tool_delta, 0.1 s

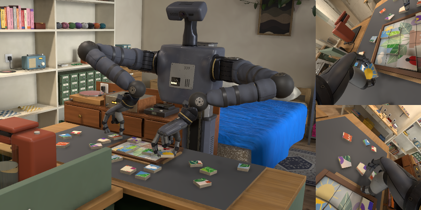R -175 477 1601, 0 100 -1, -87 1 50, 56, tips 15 11 125, 24 82 126, 6 82 125, -10 40 66, -22 39 60. L 48 479 1357, -2 100 -5, 98 3 19, 45, tips 15 -18 124, 24 -78 125, 7 -78 125, -10 -43 56, -22 -42 51. Base. Camera 540, 1 22 98, 100 -3 0

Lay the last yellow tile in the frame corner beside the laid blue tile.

R500549500500499533501t500500500i500500500m500500500r500500500l500500500 L539461499502499477485t501485497i499508499m500507499r500500500l501500501 B500500500
